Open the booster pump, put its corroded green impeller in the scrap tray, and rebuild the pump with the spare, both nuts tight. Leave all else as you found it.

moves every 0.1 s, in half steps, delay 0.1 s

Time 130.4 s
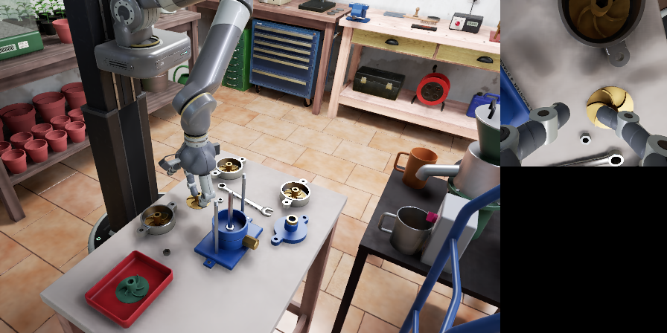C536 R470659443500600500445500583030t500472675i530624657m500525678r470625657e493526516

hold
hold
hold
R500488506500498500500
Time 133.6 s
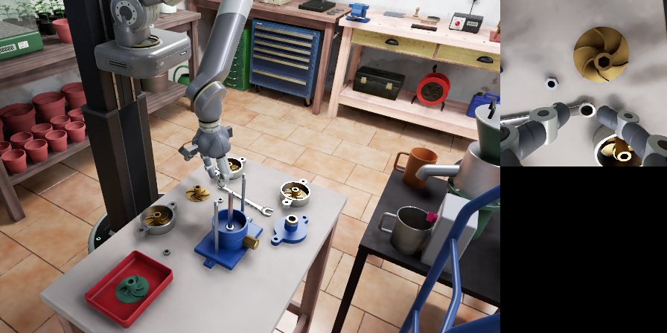C536 R480659466508599506440500580030t500472675i530624657m500525678r470625657e493518527

R484506496
R478510494
R474512492
R472512492
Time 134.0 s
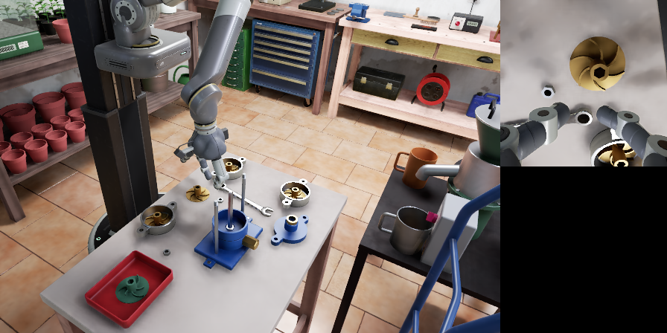C536 R477661465508599506440500580030t500472675i530624657m500525678r470625657e492519524

R472510492
R472510492
R472512492
R472512492
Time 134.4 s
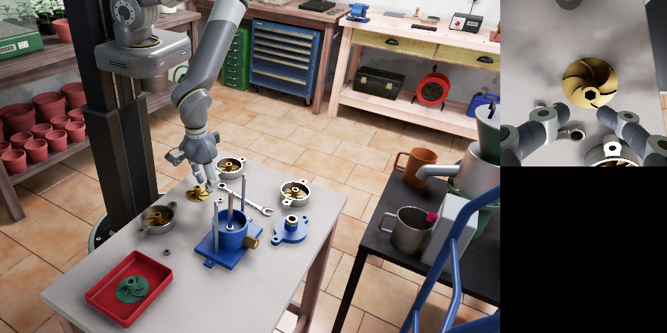C536 R471663463508599506440500580030t500472675i530624657m500525678r470625657e491520519

R476512494
R484510496
R494510498t500503500m500497500
Rm500496500
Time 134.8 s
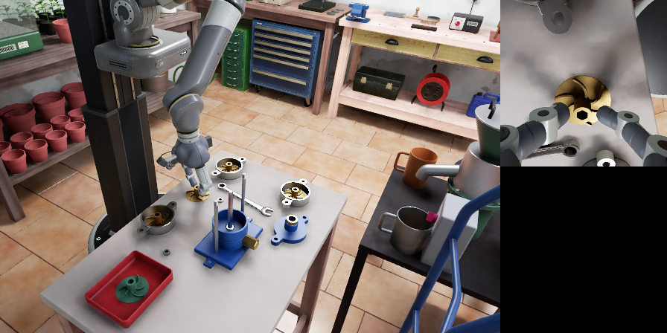C536 R466666462508599506440500580030t500472675i530624657m500525678r470625657e490522515

R500502500t500504500m500496500
Rt500503501m500496501
Rt500503501m500496501
Rt500504500m500495500
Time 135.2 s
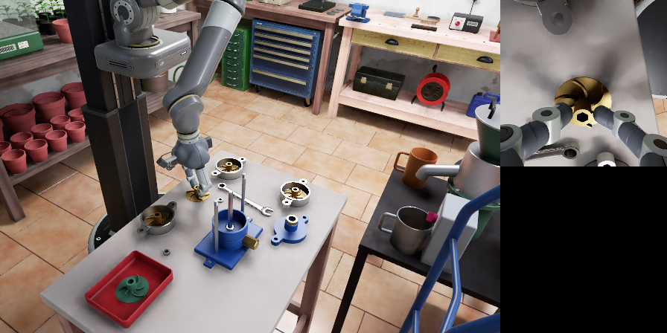C536 R466666462508599506440500580022t500476676i530624657m500521678r470625657e490523515

Rt500505500m500494500
Rt500505500m500494500
Rt500502499m500495498
Rt500507497i500497503m500489495r500496503
Rt500511495i500493506m500483492r500492507
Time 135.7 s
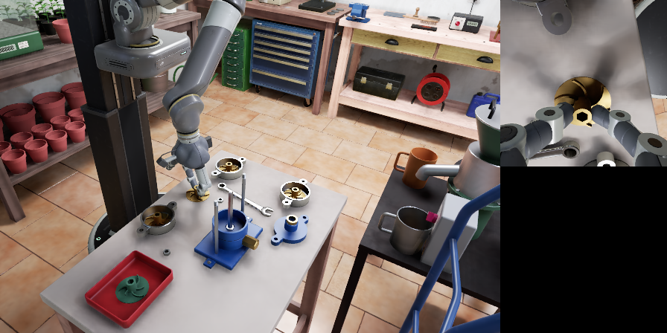C536 R466666462508599506440500580016t500478676i530624657m500517679r470625657e490522515

Ri500492507m500482492
R502496498t500511496i500492506r500492506
R506492496i500492506r500492506
R518492490i500492506r500492506
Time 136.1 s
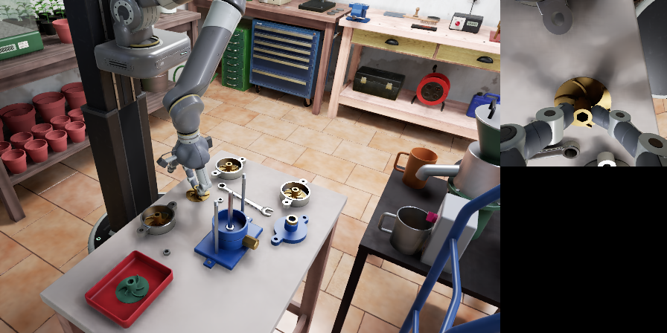C536 R467666462508599506440500580014t500479675i530615665m500516678r470615665e490522515

R526496484i500492505r500492505
R520502488
R512506494t500508497i500498501m500487495r500498501
R504506498t500503499i500504498m500495498r500504498
